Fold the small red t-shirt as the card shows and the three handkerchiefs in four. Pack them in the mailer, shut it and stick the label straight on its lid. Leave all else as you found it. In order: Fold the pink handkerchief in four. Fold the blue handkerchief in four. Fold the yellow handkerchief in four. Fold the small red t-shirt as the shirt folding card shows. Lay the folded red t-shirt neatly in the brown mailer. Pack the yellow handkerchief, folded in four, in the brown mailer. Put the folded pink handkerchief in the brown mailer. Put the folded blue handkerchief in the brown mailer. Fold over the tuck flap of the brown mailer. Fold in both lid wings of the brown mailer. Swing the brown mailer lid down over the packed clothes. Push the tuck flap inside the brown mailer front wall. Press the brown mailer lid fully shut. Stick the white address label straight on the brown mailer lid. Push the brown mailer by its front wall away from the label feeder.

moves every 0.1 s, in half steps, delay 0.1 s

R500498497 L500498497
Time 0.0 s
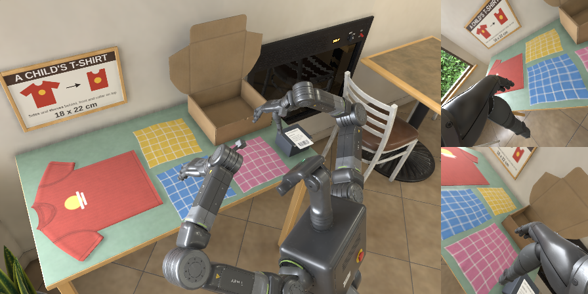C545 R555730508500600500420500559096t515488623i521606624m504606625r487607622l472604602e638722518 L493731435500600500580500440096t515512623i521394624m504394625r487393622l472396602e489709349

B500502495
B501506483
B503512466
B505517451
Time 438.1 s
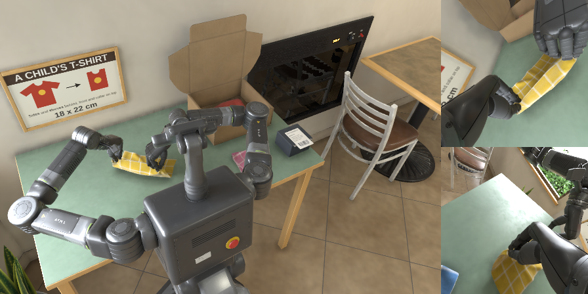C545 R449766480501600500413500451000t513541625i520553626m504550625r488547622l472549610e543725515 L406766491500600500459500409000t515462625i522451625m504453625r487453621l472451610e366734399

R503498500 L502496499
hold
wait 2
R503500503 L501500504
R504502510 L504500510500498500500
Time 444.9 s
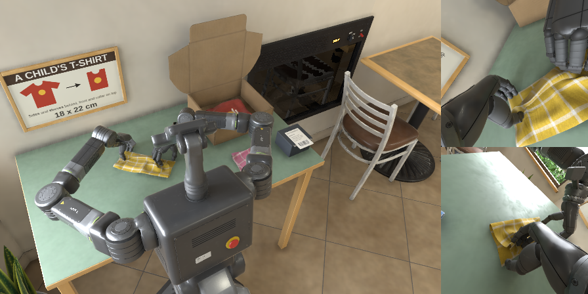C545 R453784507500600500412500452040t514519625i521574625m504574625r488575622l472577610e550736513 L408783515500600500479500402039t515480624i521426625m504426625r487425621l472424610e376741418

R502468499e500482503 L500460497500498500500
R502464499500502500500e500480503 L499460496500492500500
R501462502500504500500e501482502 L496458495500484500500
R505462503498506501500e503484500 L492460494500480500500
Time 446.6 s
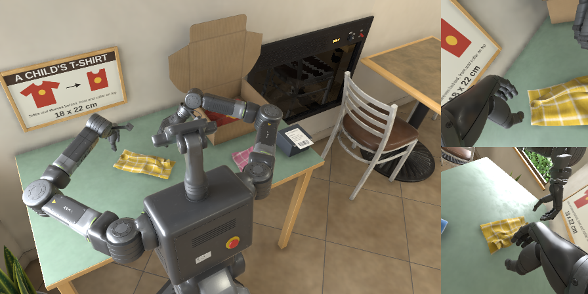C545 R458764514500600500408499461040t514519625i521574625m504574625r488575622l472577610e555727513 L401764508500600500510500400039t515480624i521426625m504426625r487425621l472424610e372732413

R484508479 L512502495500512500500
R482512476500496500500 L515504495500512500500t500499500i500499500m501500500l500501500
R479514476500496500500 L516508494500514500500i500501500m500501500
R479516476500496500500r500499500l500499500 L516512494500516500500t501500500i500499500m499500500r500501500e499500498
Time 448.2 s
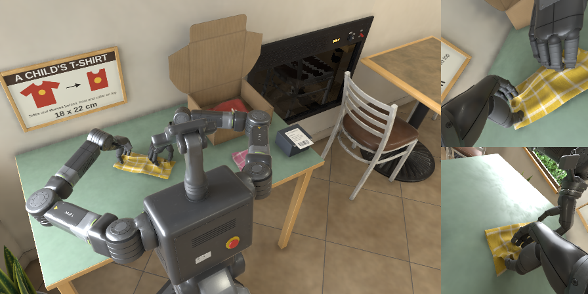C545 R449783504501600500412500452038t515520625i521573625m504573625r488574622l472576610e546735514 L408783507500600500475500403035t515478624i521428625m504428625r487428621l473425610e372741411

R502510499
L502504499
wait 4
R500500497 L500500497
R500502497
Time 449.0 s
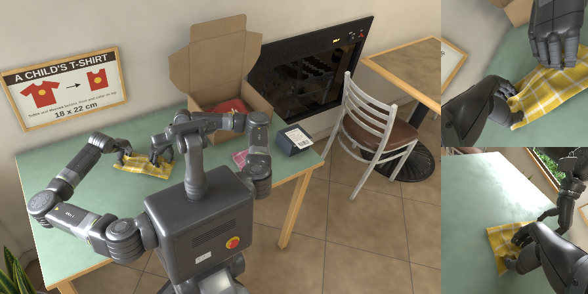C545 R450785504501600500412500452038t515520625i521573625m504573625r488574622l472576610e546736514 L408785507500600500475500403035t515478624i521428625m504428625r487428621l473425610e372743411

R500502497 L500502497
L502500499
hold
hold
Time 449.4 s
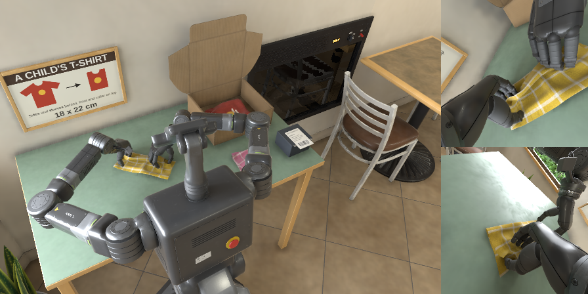C545 R449786504501600500412500452038t515520625i521573625m504573625r488574622l472576610e546736513 L408786506500600500475500403035t515478624i521428625m504428625r487428621l473425610e372743411

R502500499t500499500i500502500m500502500r500502500l500502500 L500498500t500503500i500497500m500497500r500497500l500497500
R503500500 L501500502
R503502500t500497500i500503500m500503500r500503500l500503500 L503502503t500505500i500495500m500495500r500495500l500496500
R503502500t500498500m500503500 L503502503
R503502500t500496500i500503500m500504500r500502500l500502500 L501502502t500505500i500494500m500494500r500495500l500496499
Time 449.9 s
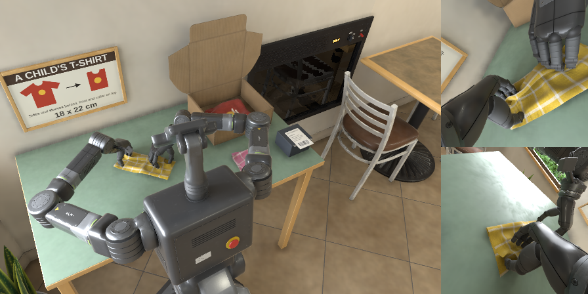C545 R450786504500600500412500452042t515519625i521575625m504575625r488576622l472578610e546737513 L408786507500600500475500403042t515482624i521425625m504425625r487424621l473422610e373743411

R504502502m500504500r500502500 L501502502t500505500i500494500m500494500
Rt500495500i500504500m500505500r500503500l500503500 L501502504t500506500i500492500m500493500r500496500l500496500
R504502499t500495499m500505500 L501502504t500507500i500493500m500493500r500497500l500497500
R504502499t500494499i500504500m500505500r500503500l500503500 L501502502t500508500i500492500m500493500r500496500l500498500
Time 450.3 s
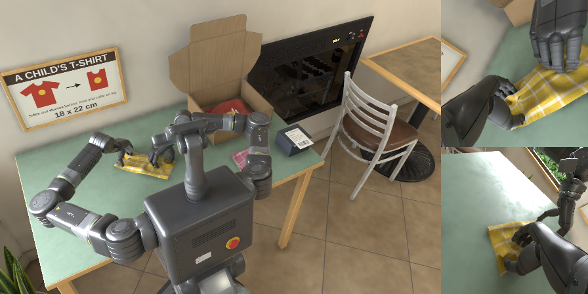C545 R450786504500600500412500452048t515516624i521578625m504579625r487579622l472581610e547737513 L408786508500600500475500403053t515487624i521419625m504418625r487419621l473417609e373743412

R504502499t500495500i500504500m500504501 L501502502t500508500i499493500m500493501r500496500l500496500
R504500499i500505500m500505500r500503500l500502500 L501502502t500508500i499492500m500493501r500495500l500494500
R504502499t500500501m500504501r500502500 L501502502t500508500m500494501l500496500
R503502500t501500500m500505500r500503500l500502500 L501502502t500509499i500494500m500491500r501495500l500497499
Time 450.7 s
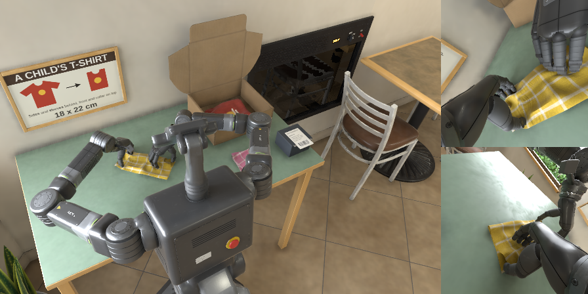C545 R451786504500600500412500452058t515510624i521583625m504583625r487582622l472584610e548737513 L409786509500600500475500403068t515494624i520410625m504413625r487413621l472411609e374743413

R503502500m500504501 L501502504t500504500i501500501l500498499
R504502502t500498500i500502500m500505501r500502500l501503500 Li501500500m501491500r500495500l500495498
L501502502t500499501
R504502499t500497500i500502500m500505501r500503500l500502500 L501502502t500501500i500498500m500493500r500496500l500496499
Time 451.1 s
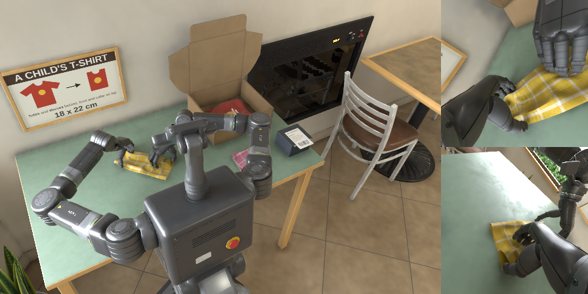C545 R451786505500600500412500452061t515509624i521585625m504586625r487585622l472587610e548737513 L409786510500600501475500403079t515500624i521407625m504404625r488408622l472407608e374743414

R504502499i500501500r500502500 L503502503i500497500r500497500
Rt500497500i500502500m500505501r500503500l500502499 L503502503t500504500i500495500m500494501r500495500l500497499
R503502500t500498500 L500502503i500496500m500496501
R506502500t500497500i500502500m500505500r500503500l500503499 L500502503t500504500i500495500m500495500r500495500l500496498
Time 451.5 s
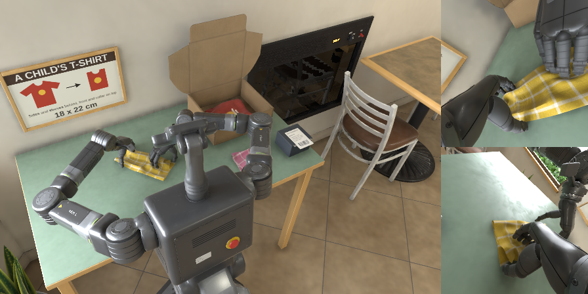C545 R452786505500600500412500452067t515507624i521587625m504589625r487587622l473588610e548737513 L409786511500600501475501403087t515503624i521402625m505398625r487403622l472403606e375743415

L500502503i500498500m499497500r500497500
R503502500t500498500i500502500r500502500l499505498 L501502502t500504500i500498500m499496500r500497500l500497498
R503502500 L501502502m499498500r500498500
Rt500499500 L501502502
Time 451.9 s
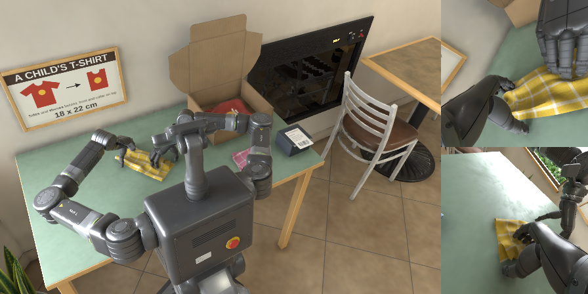C545 R452786505500600500412500452072t515504624i521589625m504593625r487590622l472590609e549737513 L409786512500600501475501403096t514508624i521398625m504395625r487399622l473401605e375743415

Rm500500501 Lm499500500
Rm501499501 Lm499501501
Rm501498501 Lm499502501
hold
Rt500501500m501500500l500503499 Li500501500m500500501l499497499
R503494497i500499500m499500500r500499500l500502500 L499494498t500499500i500502500r500503500l499499499
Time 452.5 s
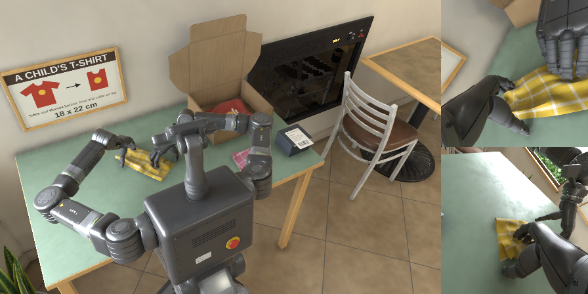C545 R452786506500600500412500452073t515504624i521590625m504593626r487590622l473589609e549737513 L410786512500600501475501403096t515508624i521398625m504395625r487398622l473402606e375743416

R503482497t500506500i500496500m500499500r500496500l500498500 L499480498t500494502i500504501m500502500r500505500l499501500
R500466497t500501500i500499500m500497500r500499500l499500500 L500466497t500498500i500502500r500502500l500500501
R500454497i500499500m500499500r500499500l500501500 L502454496t500498500m500504500r500501500
R502450499500502500500t500505500i500497500m500498500r500496500l500497500 L497450497500494500500t500498500i500504500m500508500r500504500l501503502
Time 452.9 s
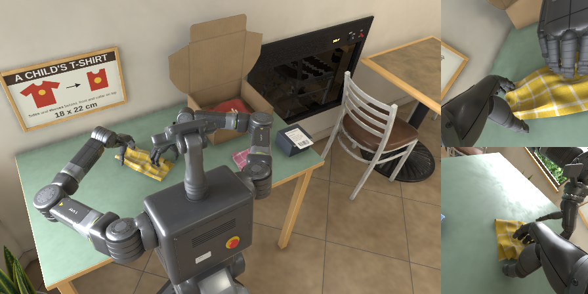C545 R453782506501600500412500452068t515507624i521588625m504592626r487588622l472590609e549735513 L409782512500600500475500403090t515505625i521402626m504397625r487402622l472401605e375741416

R505452503500504500500t500503500m500497500r500497500l500496500 L493450498500486500500t500496500i500505500m500505500r500505500
R512452511500506500500t500505500i500494500m500492500r500495500l500495500 L487452498500482500500t500491500m500508500r500505500l500504502
R519452515500508500500t500502500i500498500m500499500 L479450497500480500500t500491500i500504500r500505500l500503501
R524456519500508500500t500508500i500496500m500499500r500496500l500498500 L473456497500480500500t500491500i500508500m500509500r500505500l500507502
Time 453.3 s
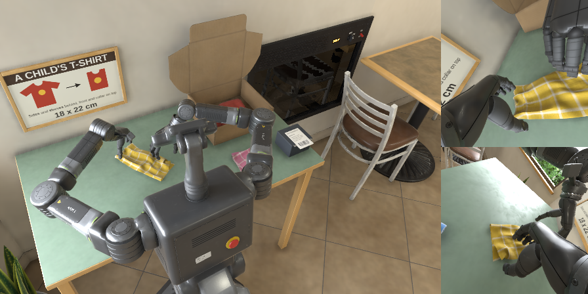C545 R454771507500600500411500455059t515510624i521583625m504586626r487584622l473585609e551730514 L407771512500600500485500401076t515498625i521407626m504406626r487407622l472405607e374736416

R527460522500508500500t500501500m500497500l500497500 L469460495498480501500t500501500i500501500m500500499r500505500l500504502
R528466523500508500500t500504500i500495500m500490500r500495500l500495500e524480497 L468468496497482500500t500496500i500503500m500502500r500505500l500504501
R525472523500506500500t500503500i500495500m500489500r500495500l500495500 L470472497500486500500t500500499i500502500m500503500r500502500l500505500e495480497
R517484514i500496500m500495500 L480482496500492500500t500494499i500508500m500509500r500505500l500506500
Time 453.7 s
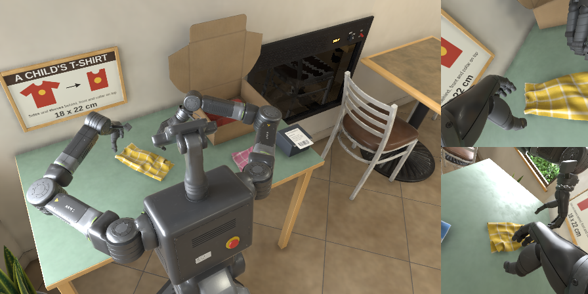C545 R460764512500600500408500461050t515515624i521579625m504581626r487579622l473580609e557727513 L401764512500600499499499400067t515493625i521411626m504410625r487413622l473412609e373732416

R507490505i500499500r500498500 L489488496t500497500i500504500m500505500r500505500
Rt500507499i500496500m500498499 L497498497t500495500i500504500m500505500r500505500
Rt500501500i500499500m500498500 Lt500496500i500501500m500501500
Rt500504500i500497500m500498500 Lt501490499i500505499m500503499
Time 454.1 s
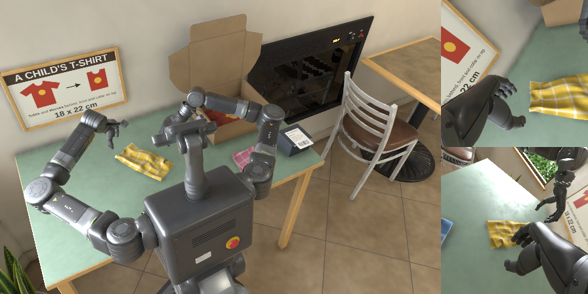C545 R461762514500600500408500461040t515520624i521574625m504576625r487576622l472578609e557726513 L399762512500600499501499400056t515488624i521417626m504418625r488419622l473417609e372731415

Rt500498500i500501500 Lt500499500i500501500m500501500
Lt500494500i500504500m500504500
L503500497t500504500i500499500m500501500
hold
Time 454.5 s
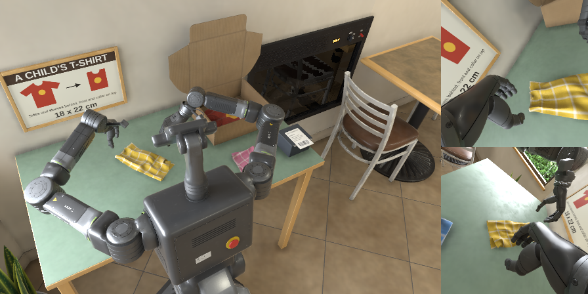C545 R461762514500600500408500461041t515519624i521575625m504575625r487576622l472578609e557726513 L399762512500600499501499400046t515482624i521421625m504421625r488419622l473417609e372731415

Li500499500m500499500
hold
hold
R493498504500504500500 L507498486502494499500l500501500
R484498509497508500500 L513498473503488497500t500499500r500501500
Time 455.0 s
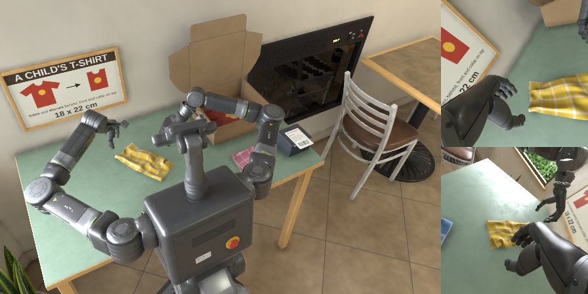C545 R461762514500600500408500461042t515519624i521575625m504575625r487576622l472578609e557726513 L399762511500600499502499400052t515486624i521420625m504420625r488419622l473417609e372731415

R476498513494508500500 L518498463502486496500i500501500m500501500
R472500514494510500500 L521498460502486496500i500501500m500500501r500502500l500501500
R469500516494512500500 L526500459503484495500t500495500i500502500m500501500r500501500
R469500516494512500500r500499500l500499500 L526500456503482495500t500498500m500502500r500501500l500502500
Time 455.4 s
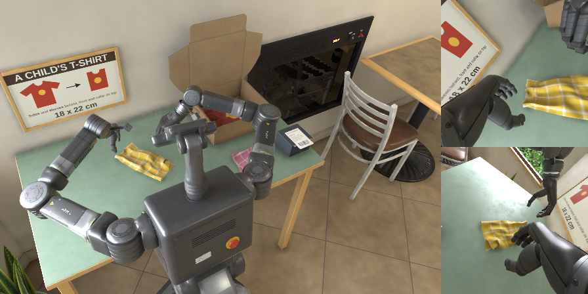C545 R456762517500600496405499468042t515519624i521575625m504575625r487576622l472578609e551727514 L403762504503600501512501401050t515486624i521421625m504420626r488420622l472418609e370732409

R468500518493512501500 L526500456503480495500t500496500i500502500r500501500l500501500
R466502516493514501500 L526500456503478495500t499500500m500502500r500502500l500502500
R468502512493514501500 L523502462502478493500t500497500i500502500m500501500l500501500
R468504509493516501500 L521502466503476492500t500501500i500501500r500502500l500502500
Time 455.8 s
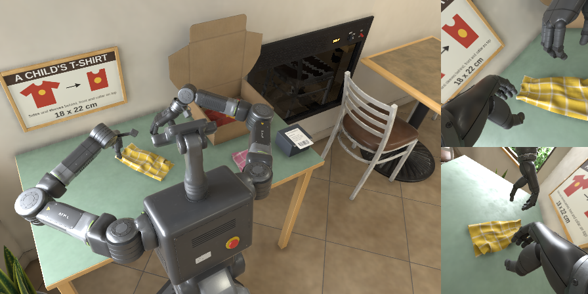C545 R449763521500600490403498477042t515519624i521575625m504575625r487575622l472577609e545727515 L409763495507600505527503404045t515482624i521423625m504423625r488422622l472420609e368734405

R471504504493516501500 L516504476503476492500t500496500i500502500m500501500l500501500e498502494
R475504498492516499500 L511504485505476493500t500501500i500501500m499500500l500501500
R476506494493512501500t500501500m500499500 L509506495503478495500t500496500i500502500m500501500
R479510491496510501500 L511510501503482495500t500501500i500501500r500501500l500501500
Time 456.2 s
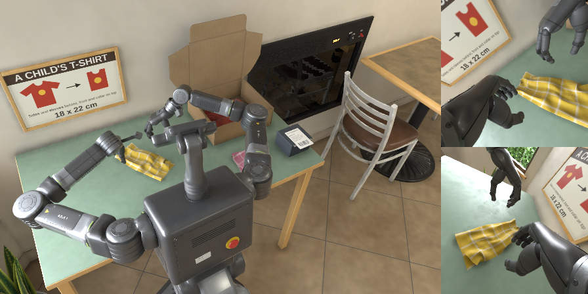C545 R442764521499599484401497489042t515519624i521575625m504575625r487575622l472577609e541728515 L412764491511599510544504410042t515481624i521424625m504423625r488423622l472421609e368735405

R480514489496510501500e489500499 L515514505505484496500m500501500
R480516489496508501500 L519516507505484496500m500501500
R482518489496508501500 L521518509503484497500m500501500
R484522490496508501500 L523522512503486497500r500501500l500501500
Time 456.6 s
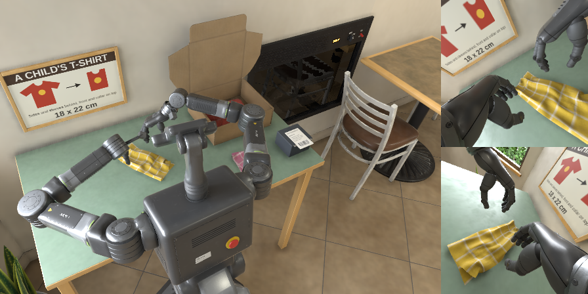C545 R438768519497598481400496495040t515519624i521575625m504574625r487575622l472577609e538729515 L415768493513598514555505417041t515481624i521425625m504424625r488424622l472422609e370738408

R484522490496508501500i500499500 L523522514503486497500m500501500
R485522489497508500500 L525522513505486496500m501500500
R486520491498506501500 L523522512503488497500t500496500i500503500m500501500
R489518491498506501500 L522520513503490497500t500499500i500501500
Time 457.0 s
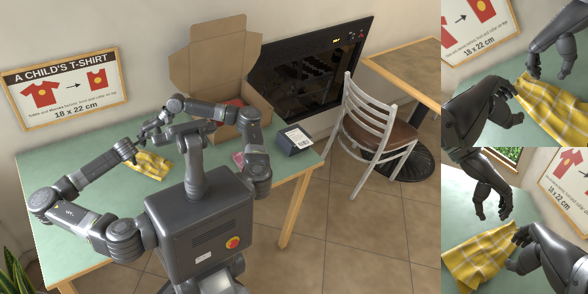C545 R434773517495597478400496501040t515519624i521574625m504574625r487575622l472577609e536732514 L420773496514597518564505423041t515481624i521425625m504425625r488425622l472423609e374742414

R491516492498506501500 L518516511503490497500
R491514492497504500500 L515514508502492499500i500499500
R495508494498502501500 L511508504502496499500i500499500
hold
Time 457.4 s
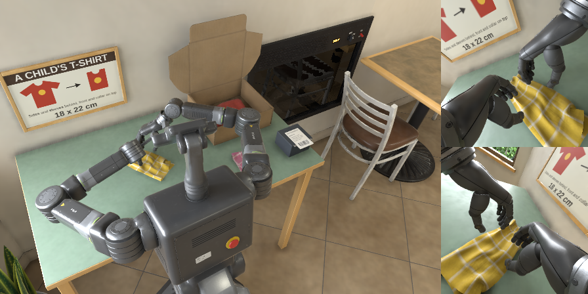C545 R432777516494597476400495505040t515519624i521574625m504574625r487575622l472577609e535734514 L424777499514597520569505427039t515480624i521426625m504426625r488425622l472423609e377745417

hold
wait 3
L500498500
L497496500
hold
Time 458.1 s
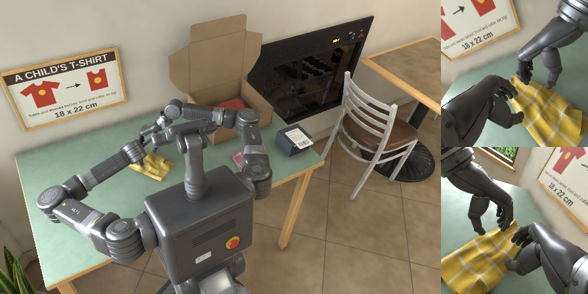C545 R432777516494597477400495505040t515519624i521574625m504574625r487575622l472577609e536734514 L424777499514597520569505428039t515480624i521426625m504426625r488425622l472423609e377745417

hold
L502498499
hold
R500500500 L502502499
R500506497 L503508497
R500514497 L504514499
